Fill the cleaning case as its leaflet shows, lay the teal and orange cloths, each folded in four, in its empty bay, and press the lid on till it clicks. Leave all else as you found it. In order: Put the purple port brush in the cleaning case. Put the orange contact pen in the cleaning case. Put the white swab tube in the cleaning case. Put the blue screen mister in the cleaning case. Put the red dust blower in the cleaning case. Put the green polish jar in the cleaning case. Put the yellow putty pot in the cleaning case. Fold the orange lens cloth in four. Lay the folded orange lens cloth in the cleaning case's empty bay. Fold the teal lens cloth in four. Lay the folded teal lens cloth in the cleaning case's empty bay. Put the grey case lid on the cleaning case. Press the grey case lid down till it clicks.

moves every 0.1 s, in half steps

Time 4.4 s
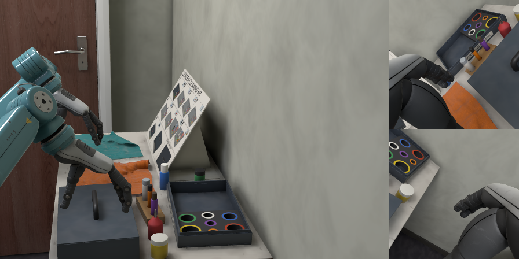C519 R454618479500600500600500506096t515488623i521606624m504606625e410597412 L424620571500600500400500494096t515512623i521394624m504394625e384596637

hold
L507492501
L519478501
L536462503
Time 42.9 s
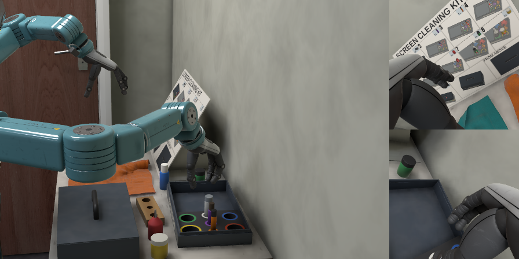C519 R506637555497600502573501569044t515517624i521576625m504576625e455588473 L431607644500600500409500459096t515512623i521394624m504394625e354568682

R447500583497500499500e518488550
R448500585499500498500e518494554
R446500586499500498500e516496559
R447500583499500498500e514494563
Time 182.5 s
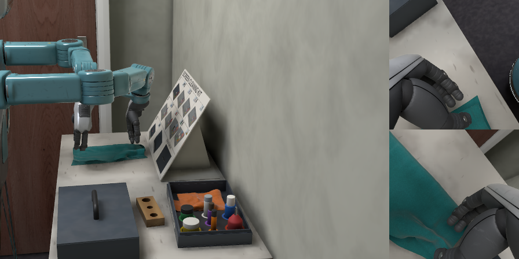C519 R452649659513592464469538587038t515520624i521573625m504573625e435588589 L410644636476590536469458585020t516471624i521436625m504436625e390590706

R492474498504514500500 L498420535496500497500
R490488499508526498500 L497426554492500493500
R487496498507532496500e502486470 L496442577484502491500
R483498498507534496500e500482470 L495460591477502487500
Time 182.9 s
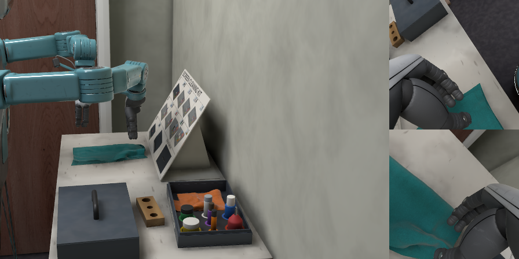C519 R450647658509594466487535593038t515520624i521573625m504573625e435586585 L409630648481594528467468589020t516471624i521436625m504436625e386584719

R482500496509536495500 L495478600476500486500
R482500496510536497500 L494492603478500485500
R484500495510536497500 L494500603479502486500e417530604
R482500496509536495500 L496500602479502486500e410530594
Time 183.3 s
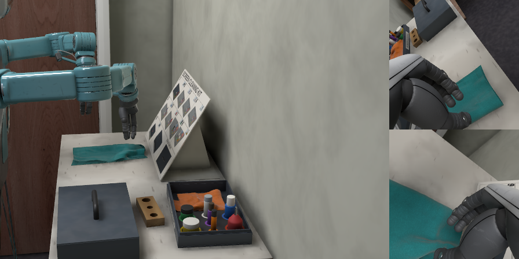C519 R446647658503596471513528595038t515520624i521573625m504573625e435583579 L408628669493599511465487593020t516471624i521436625m504436625e370589744

R480500497509536495500 L495500596480502488500e410530578
R482498496510536497500 L496504586483500489500
R484498495510536497500 L497510558489500492500
R483500493507536496500e498490492 L498518530
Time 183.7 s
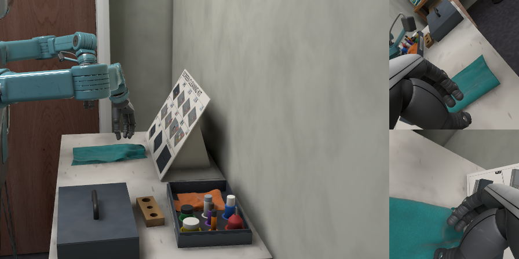C519 R442647657499597478538521590038t515520624i521573625m504573625e435581575 L408629684500600500465500594020t516471624i521436625m504436625e353595757

R481500494507536496500e498490496 L499514512498500501500
R480500497510536497500e498492496 L502506504500500500500
R482500496510536497500
R481500494509536495500
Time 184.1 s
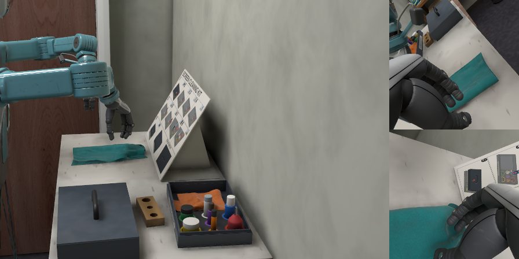C519 R438647656497599484561514578038t515520624i521573625m504573625e434580574 L408631685500600500465500594020t516471624i521436625m504436625e352596758

R481500494509536495500
R480500497509536495500
R480500497510536497500
R482500496510534497500
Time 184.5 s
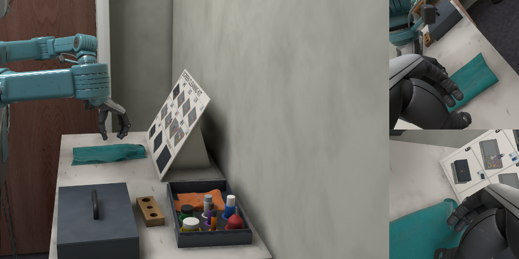C519 R434647656497600492580507560038t515520624i521573625m504573625e435581575 L408631685500600500465500594020t516471624i521436625m504436625e352596758

R484502495507534496500
R484504495507536496500e502502524
R485506497507534496500e501502527
R489508497507530496500
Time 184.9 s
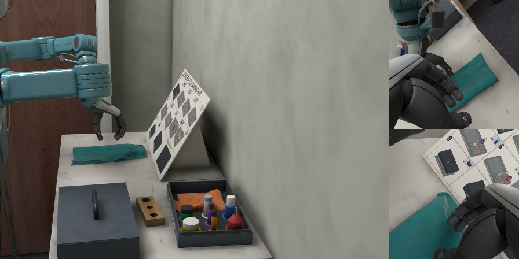C519 R430647655499600498592502539038t515520624i521573625m504573625e435582579 L408630685500600500465500594020t516471624i521436625m504436625e352596758

R489518497504518498500
R490526499
R493520499 L500500500
R497508499500500500500
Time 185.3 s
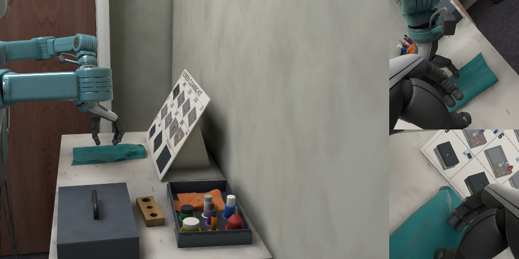C519 R429651655500600499594501534038t515520624i521573625m504573625e435585582 L408631685500600500465500594020t516471624i521436625m504436625e352596758

R500500500
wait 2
R500500500
R503508501500502500500
R507520501500504500500
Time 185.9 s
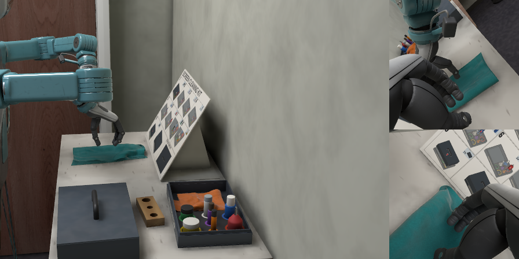C519 R429653655500600499595501533038t515520624i521573625m504573625e435586582 L408630685500600500465500594020t516471624i521436625m504436625e352596758

R510532501500506500500
R510536501500506500500
R508534502500506500500e500516509
R505528502
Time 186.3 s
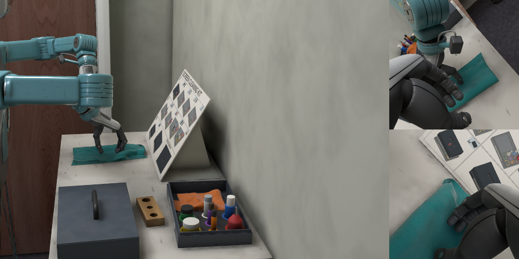C519 R431660655499600499596501529038t515520624i521573625m504573625e435590584 L408630685500600500465500594020t516471624i521436625m504436625e352596758

R502520499
hold
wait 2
Rt500505500i500496500m500496500
L500500500
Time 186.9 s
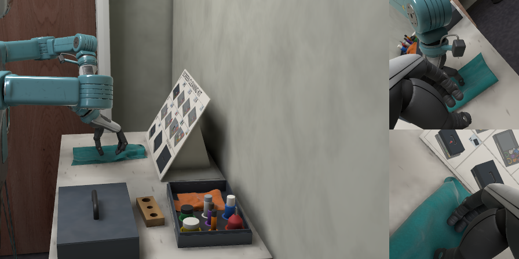C519 R431661655500600500596500529037t515520624i521573625m504572625e435591584 L408630685500600500465500594020t516471624i521436625m504436625e352596758

Ri500496500m500496500
Rt500504500i500495500m500496500
Rt500504500m500496500
Rt500504500i500495500m500496500
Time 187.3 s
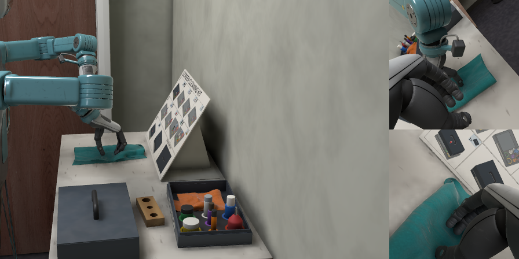C519 R431661655500600500596500529028t515524624i521568625m504567625e435591584 L408630685500600500465500594020t516471624i521436625m504436625e352596758

Rt500504500i500495500m500496500
Rt500505500i500495500m500496500
Rt500505500i500495500m500496500
Rt500505500i500494500m500496500
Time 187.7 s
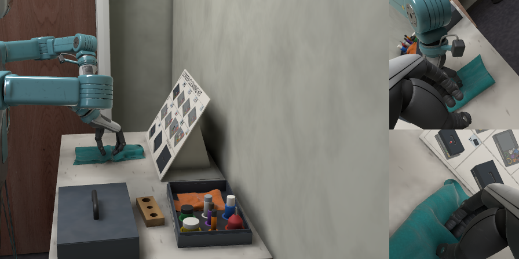C519 R431661655500600500596500529020t515528625i521563626m504562625e435591584 L408630685500600500465500594020t516471624i521436625m504436625e352596758

Rt500505500i500494500m500496500
Rt500506500i500494500m500496501
Rt500506499i500493499m500495500
Rt500506500i500493500m500495500
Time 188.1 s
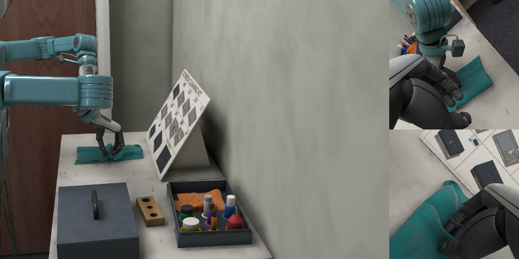C519 R431661655500600500596500529010t515533625i521557626m504557626e435591584 L408630685500600500465500594020t516471624i521436625m504436625e352596758

Rt500506500i500493500m500494500
Ri500493499m500495500
Rt500507499i500492497m500494499
Rt501507498i500493498m500497499
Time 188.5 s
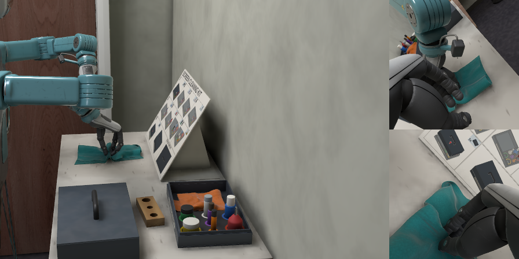C519 R432660655500600500596500529004t515534626i521552626m504554626e435591584 L408630685500600500465500594020t516471624i521436625m504436625e352596758

R497508499t501515495i499490496m500495497
Rt502521492i498486494m500493496
R497502499t502522492i498485494
R497490499
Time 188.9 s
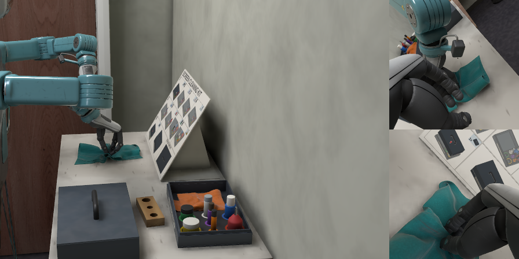C519 R431661655500600499596501529000t514537625i522551626m504551625e435591584 L408630685500600500465500594020t516471624i521436625m504436625e352596758

R499480498
R500476500t503521492m501494497
R500482500
hold
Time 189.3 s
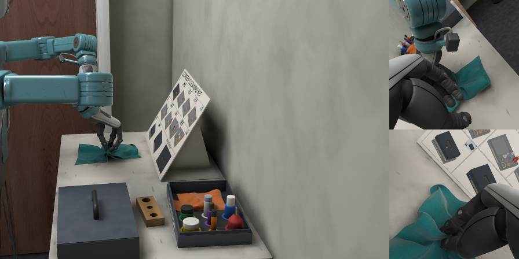C519 R431657655499600499596501529000t514538624i524548625m505551624e435589583 L408630685500600500465500594020t516471624i521436625m504436625e352596758

hold
hold
R500482500
R500462500
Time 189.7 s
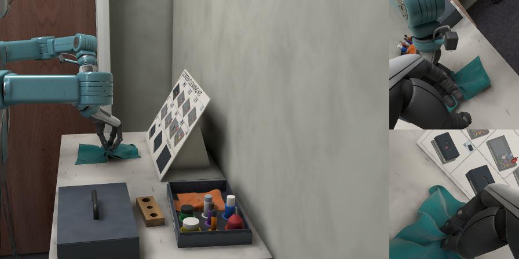C519 R431655655499600499596501529000t514538624i525548625m505551625e435588583 L408630685500600500465500594020t516471624i521436625m504436625e352596758

R500444500e499464494
R500436500e498458492
R500432500e495456491
R501432502e493456492
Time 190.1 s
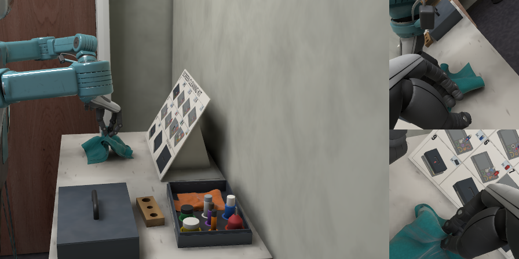C519 R431642655499600499596501529000t514538624i525548625m505551625e435580581 L408630685500600500465500594020t516471624i521436625m504436625e352596758

R500442500
R500458500
R500478500
R500492500
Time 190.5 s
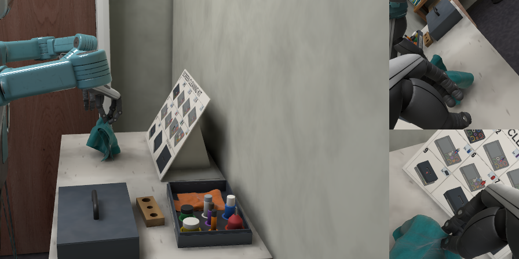C519 R431633655499600499596501529000t514538624i525548625m505551625e434574580 L408631685500600500465500594020t516471624i521436625m504436625e352596758

hold
hold
hold
hold
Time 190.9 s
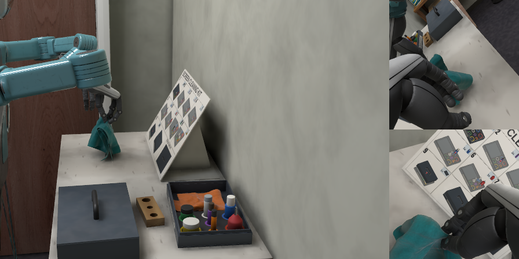C519 R431633655499600499596501529000t514538624i525548625m505551625e434574580 L408630685500600500465500594020t516471624i521436625m504436625e352596758

hold
hold
hold
hold
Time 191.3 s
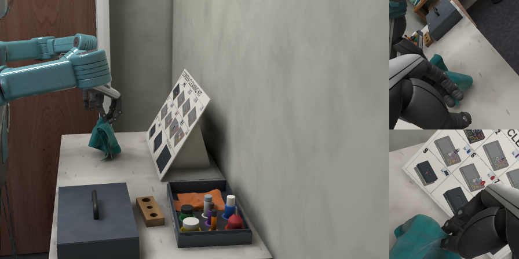C519 R431633655499600499596501529000t514538624i525548625m505551625e434574580 L408630685500600500465500594020t516471624i521436625m504436625e352596758

hold
R500488500
R500476500
R500466500
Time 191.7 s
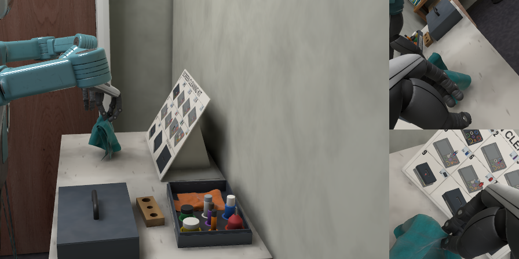C519 R431630655499600499596501529000t514538624i525548625m505551625e434573580 L408630685500600500465500594020t516471624i521436625m504436625e352596758

R503460496
R511444483
R520438462500502500500
R531454435e487482425
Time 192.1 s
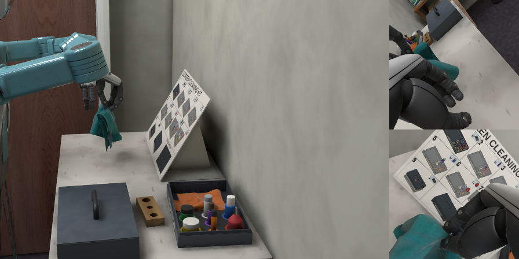C519 R433619652500600499596501528000t514538624i525548625m505551625e432568575 L408630685500600500465500594020t516471624i521436625m504436625e352596758

R539478417500504500500e485498406
R544494408e481514397
R544498406500504500500e474522398
R544500406500504500500e467524402
